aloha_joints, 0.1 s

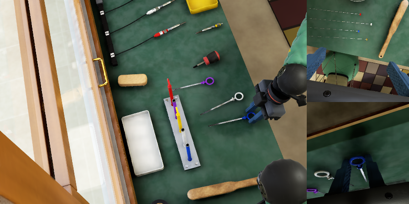R joints -35 87 28 139 57 -69 58, 583 -450 15, 50 -4 -87, 8 100 0, 27. L joints 93 15 -64 102 97 -116 89, 677 -102 304, 0 0 -100, 0 -100 0, 110. Torso joints 491. Camera 856 86 1311, 0 -46 -89, -96 24 -13
[1.621, 0.260, -1.117, 1.774, 1.693, -2.016, 1.547, 1.00, -0.618, 1.522, 0.491, 2.429, 0.990, -1.199, 1.018, 0.24, 0.491]

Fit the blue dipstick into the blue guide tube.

[1.620, 0.260, -1.117, 1.773, 1.693, -2.016, 1.546, 1.00, -0.611, 1.522, 0.498, 2.430, 1.002, -1.208, 1.013, 0.00, 0.491]
